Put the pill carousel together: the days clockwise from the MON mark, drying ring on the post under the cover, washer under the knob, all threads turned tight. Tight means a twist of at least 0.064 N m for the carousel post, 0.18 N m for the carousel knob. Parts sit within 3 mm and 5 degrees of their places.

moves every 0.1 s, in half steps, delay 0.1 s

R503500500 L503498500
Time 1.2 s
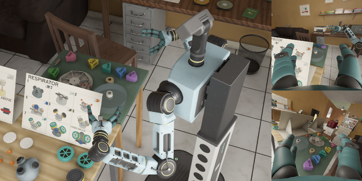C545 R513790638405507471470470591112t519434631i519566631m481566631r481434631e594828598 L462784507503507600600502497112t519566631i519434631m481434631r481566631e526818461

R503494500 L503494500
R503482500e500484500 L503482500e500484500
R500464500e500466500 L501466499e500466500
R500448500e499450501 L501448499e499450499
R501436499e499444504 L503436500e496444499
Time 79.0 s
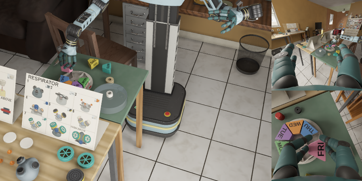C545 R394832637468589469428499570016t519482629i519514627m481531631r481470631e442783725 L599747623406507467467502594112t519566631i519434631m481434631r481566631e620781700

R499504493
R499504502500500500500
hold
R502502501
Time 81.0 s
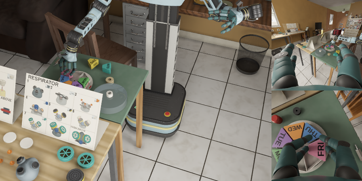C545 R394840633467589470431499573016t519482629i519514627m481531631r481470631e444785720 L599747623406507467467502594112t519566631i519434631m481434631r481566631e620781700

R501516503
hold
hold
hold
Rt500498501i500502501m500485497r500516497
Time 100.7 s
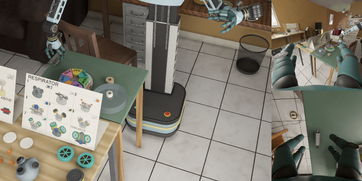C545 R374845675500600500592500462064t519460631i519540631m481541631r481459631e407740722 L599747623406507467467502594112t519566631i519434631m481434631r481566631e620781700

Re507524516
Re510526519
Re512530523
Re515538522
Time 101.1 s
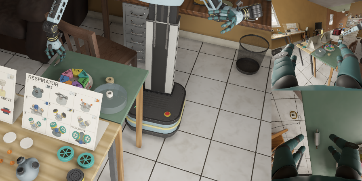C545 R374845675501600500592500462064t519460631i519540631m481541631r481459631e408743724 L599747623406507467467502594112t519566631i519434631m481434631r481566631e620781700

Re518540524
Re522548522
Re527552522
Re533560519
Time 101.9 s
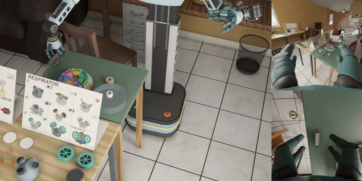C545 R374845675501600500593499462064t519460631i519540631m481541631r481459631e417759730 L599747624406507467467502594112t519566631i519434631m481434631r481566631e620781700

R501500503
Re526532491
hold
hold
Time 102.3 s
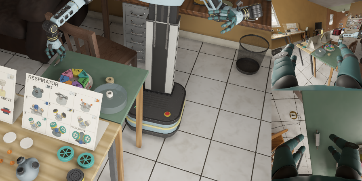C545 R374845675501600500592499462064t519460631i519540631m481541631r481459631e424769729 L599747623406507467467502594112t519566631i519434631m481434631r481566631e620781700

hold
hold
R501506494t500510500i500490500m500490500r500509500
R500512491499500502500t500512500i500488500m500488500r500512500
R500522491t500512500i500488500m500488500r500512500
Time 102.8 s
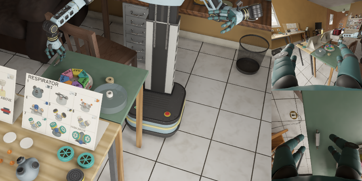C545 R374845675500600500592500462060t519462631i519538631m481539631r481461631e424770728 L599747624406507467467502594112t519566631i519434631m481434631r481566631e620781700

R500524496t500511500i500488500m500488500r500512500
R501526498t500502499i500496499m500496499r500504499
R500524500t500506499i500491498m500490498r500510498
R502520501t500501500i500499500m500498500r500502500
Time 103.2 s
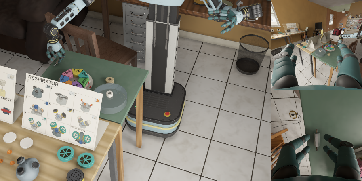C545 R374849674500600500592500462033t519476631i519525631m481525631r481474631e425771725 L599747623406507467467502594112t519566631i519434631m481434631r481566631e620781700

R502516501t500505500i500493499m500493499r500507499
Rt500501501i500500501m500500501r500501501
Rt500503499i500495499m500495499r500505499
Rt500499501i500502501m500502501r500499501
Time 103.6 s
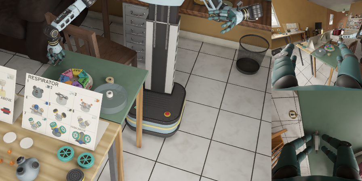C545 R374852674500600500592500462025t519479631i519520630m481520630r481480630e425771724 L599747623406507467467502594112t519566631i519434631m481434631r481566631e620781700

hold
Rt500499501
hold
Rt500506500i500496500m500495500r500505500
hold
R499498502t500506500i500495500m500495500r500505500
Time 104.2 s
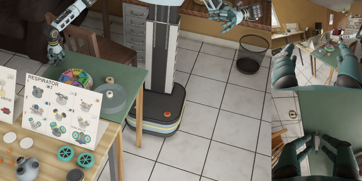C545 R374853674500600500592500462027t519479631i519521631m481521631r481479631e426771724 L599747623406507467467502594112t519566631i519434631m481434631r481566631e620781700

Rt500504500i500495500m500495500r500505500
R513498501500506500500i500495500
R539500497500518500500t500504499i500496499m500495499r500505499
R563500494500530500500t500507497i500493497m500492497r500508497
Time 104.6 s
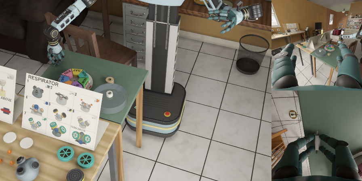C545 R373852674500600500592500462014t519486632i519516631m481515631r481486631e426771724 L599747623406507467467502594112t519566631i519434631m481434631r481566631e620781700

R578500491500536500500t500506498i500495498m500494497r500507497
R583500492500538500500t500503499i500496499m500495498r500505498
R583502492501538498500i500496498r500505498
R584502490499540497500
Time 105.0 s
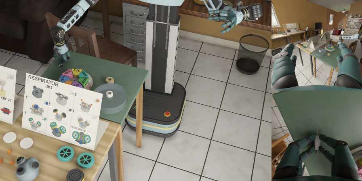C545 R384852672499600500584501446008t519489630i519513630m481512630r481488630e430774730 L599747624406507467467502594112t519566631i519434631m481434631r481566631e620781700

R584502490499540497500i500497499m500497499r500504499
R584502490498540499500
R586502491501538498500t500503499i500496499m500495499r500505498e548526516
R586502491501538498500e550528512
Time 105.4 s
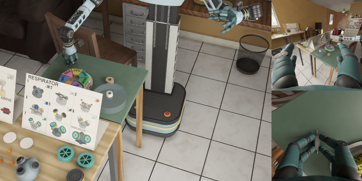C545 R397852671499600500570501429009t519489631i519513630m481512630r481488630e436778734 L599747624406507467467502594112t519566631i519434631m481434631r481566631e620781700

R584502490501538498500m500496499e552526509
R584502490498540499500i500497499
R584504490498540499500t500502499m500497499r500504499
R584504490498540499500i500498499m500498499r500503499
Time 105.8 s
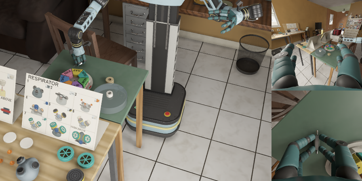C545 R411852669499600500553501415008t519489631i519513630m481512630r481488630e444782736 L599747624406507467467502594112t519566631i519434631m481434631r481566631e620781700

R584504490501538498500
R584504490501538498500i500497499m500497499r500504499
R584502490501538498500t500503499i500495498m500495498r500506498
R584502490501538498500
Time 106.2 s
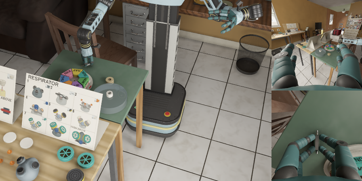C545 R424852667499600500534500406008t519489630i519513630m481512630r481488630e452785737 L599747624406507467467502594112t519566631i519434631m481434631r481566631e620781700

R584502490500540500500
R584504490500540500500m500495498
R584504490500540500500
R571502492499532497500
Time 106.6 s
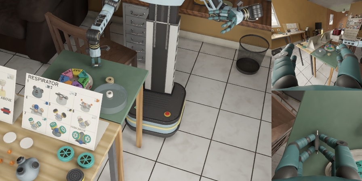C545 R437852665499600500512500401008t519489630i519513630m481512630r481488630e462788737 L599747624406507467467502594112t519566631i519434631m481434631r481566631e620781700

R547502494499520497500
hold
hold
hold
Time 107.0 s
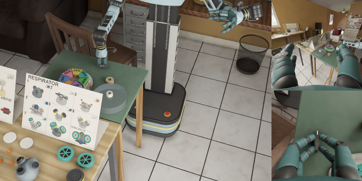C545 R446852664500600500498500400008t519489630i519513630m481512630r481488630e468789737 L600747624406507467467502594112t519566631i519434631m481434631r481566631e620781700

hold
Rt500502499i500496499m500496498r500504498
Rt500501500i500499500m500499500r500502500
Rt500499500i500501500m500501500r500499500
Rt500497500i500503500m500503500r500497500
Rt500495500i500505500m500505500r500495500
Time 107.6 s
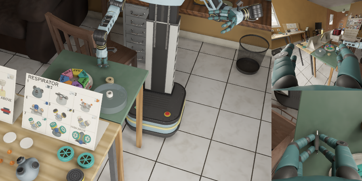C545 R446852664500600500498500400010t519488630i519514630m481513630r481488631e468789737 L599747624406507467467502594112t519566631i519434631m481434631r481566631e620781700

Rt500491500i500509500m500509500r500491500
Rt500493501i500506501m500507501
Ri500503501m500504501
hold
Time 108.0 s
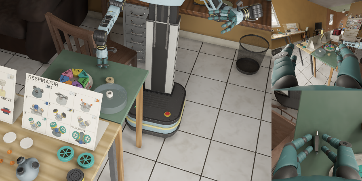C545 R446852664500600500498500400025t519480631i519521630m481521631r481480631e468789736 L599747623406507467467502594112t519566631i519434631m481434631r481566631e620781700

hold
Rr500500501
hold
R500502500
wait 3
R497480501499500497500
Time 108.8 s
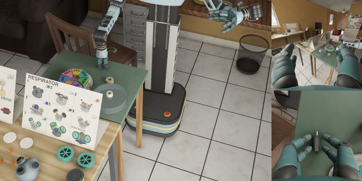C545 R446853664500600500498500400026t519479631i519521631m481522631r481478631e468789736 L599747623406507467467502594112t519566631i519434631m481434631r481566631e620781700

R496460502500500488500e500502496
R492450502501500462500
R490452501501500434500
R486462501499500408500e448506441
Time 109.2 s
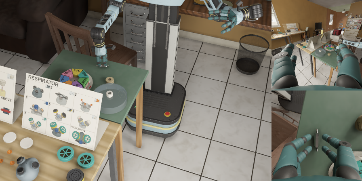C545 R446847664511599500498500400026t519479631i519521631m481522631r481478631e468789736 L600747624406507467467502594112t519566631i519434631m481434631r481566631e620781700

R482470499498500393500e413494439
R480476498497500388500e384480441
R478482499497500391500e373468440
R477496501498502409500e392466435
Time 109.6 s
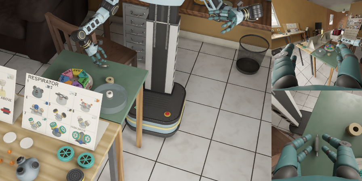C545 R446843664563578500499501400026t519479631i519521631m481522631r481478631e457789727 L599747623406507467467502594112t519566631i519434631m481434631r481566631e620781700

R478512502499502433500e420468434
R486514501499504461500e454478451
R495510502499502481500
hold
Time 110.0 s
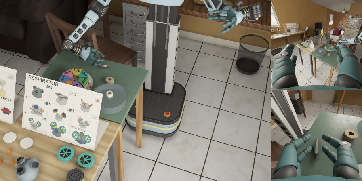C545 R443843664587549499498500400026t519479631i519521631m481522631r481478631e442784717 L599747623406507467467502594112t519566631i519434631m481434631r481566631e620781700

hold
hold
hold
hold
Re493496505
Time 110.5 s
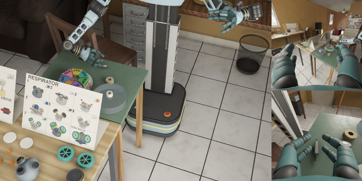C545 R443843664587548499498500400026t519479631i519521631m481522631r481478631e441783716 L599747623406507467467502594112t519566631i519434631m481434631r481566631e620781700

hold
hold
hold
hold
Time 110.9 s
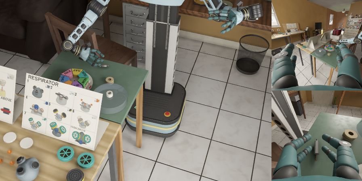C545 R443843664587549499498500400026t519479631i519521631m481522631r481478631e440783716 L599747623406507467467502594112t519566631i519434631m481434631r481566631e620781700

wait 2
R499514502500502500500
R498530503498504499500e490494490
R498540503e489492482
R498538503
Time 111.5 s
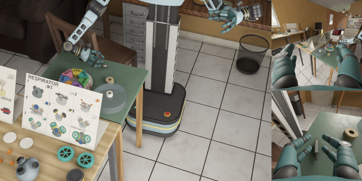C545 R443846664588548497497500400026t519479631i519521631m481522631r481478631e440783715 L599747623406507467467502594112t519566631i519434631m481434631r481566631e620781700

R497526501499502502500
hold
hold
hold
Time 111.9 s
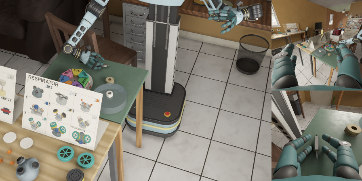C545 R443850664588548496496499400026t519479631i519521631m481522631r481478631e438782712 L599747623406507467467502594112t519566631i519434631m481434631r481566631e620781700

hold
hold
R501502503r500500499
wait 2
R499502502t500505500i500495500m500495500r500504500
hold
Rt500506500i500495500m500494500
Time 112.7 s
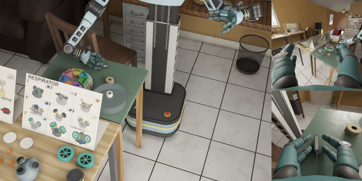C545 R443850664587548496496499400024t519480631i519520631m481521631r481479631e438782712 L599747624406507467467502594112t519566631i519434631m481434631r481566631e620781700

Rt500504500i500495500m500494500r500505500
Ri500497500r500505500
Rr500506500
Rr500506499
